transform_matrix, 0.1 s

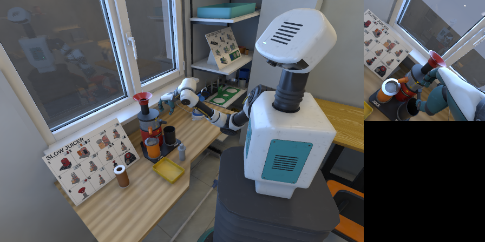R 483 -367 324, 20 -6 -98, 94 -28 21, 40, tips 15 19 124, 24 74 126, 7 75 125, -10 40 66, -21 39 59. Base. Camera 150 491 884, 22 -79 -57, -97 -24 -5
matrix: 0.287 0.937 0.200 0.483 0.958 -0.281 -0.060 -0.367 0.000 0.209 -0.978 0.324; gripper: 0.040; thumb: 0.015 0.019 0.124; index: 0.024 0.074 0.126; middle: 0.007 0.075 0.125; ring: -0.010 0.040 0.066; little: -0.021 0.039 0.059
base: 0.000 0.000 0.000

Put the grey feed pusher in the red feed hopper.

matrix: 0.278 0.951 0.135 0.451 0.960 -0.275 -0.042 -0.350 -0.003 0.142 -0.990 0.276; gripper: 0.041; index: 0.024 0.075 0.126; ring: -0.010 0.040 0.065; little: -0.021 0.039 0.060
base: 0.000 0.000 -0.001
